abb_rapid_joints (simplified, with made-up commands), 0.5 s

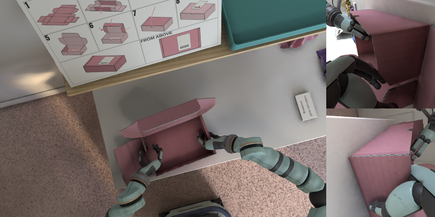R joints 61 51 -43 95 93 -54 -49, 620 -107 20, 56 9 -82, -10 99 4, 3, tips 12 32 103, 17 47 104, 2 48 104. L joints 50 43 -29 110 61 -64 -29, 614 115 57, 74 8 -66, -10 99 0, 35, tips 12 -16 104, 18 -63 105, 4 -63 105. Torso joints 130. Base. Camera 647 51 1184, 9 -2 -100, -25 -97 0
T_ROB_R: MoveAbsJ [61.3,50.6,-42.8,95.0,93.1,-54.4,-49.4], v10, fine, tool0;
T_ROB_R: g_MoveTo 3.2;
T_ROB_R: Set_thumb [12.2,31.9,103.2];
T_ROB_R: Set_index [17.0,47.2,104.2];
T_ROB_R: Set_middle [2.4,48.4,103.9];
T_ROB_L: MoveAbsJ [50.0,43.1,-28.7,110.4,60.6,-64.4,-29.3], v10, fine, tool0;
T_ROB_L: g_MoveTo 35.1;
T_ROB_L: Set_thumb [12.4,-15.5,104.2];
T_ROB_L: Set_index [17.7,-63.4,105.5];
T_ROB_L: Set_middle [3.5,-63.1,105.4];
Set_torso [130.0];
Set_base [0.0,0.0,0.0];

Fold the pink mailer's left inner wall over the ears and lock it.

T_ROB_R: MoveAbsJ [59.8,50.0,-42.6,94.7,91.3,-52.5,-51.8], v20, fine, tool0;
T_ROB_R: g_MoveTo 0.0;
T_ROB_R: Set_thumb [18.4,65.3,82.7];
T_ROB_R: Set_index [16.5,24.3,92.2];
T_ROB_R: Set_middle [3.7,37.9,98.3];
T_ROB_L: MoveAbsJ [62.2,49.7,-28.8,101.2,95.7,-79.2,-27.1], v100, fine, tool0;
T_ROB_L: g_MoveTo 51.2;
T_ROB_L: Set_thumb [12.4,-6.5,104.2];
T_ROB_L: Set_index [17.7,-71.6,105.5];
T_ROB_L: Set_middle [3.5,-72.0,105.4];
Set_base [0.0,-0.1,0.0];
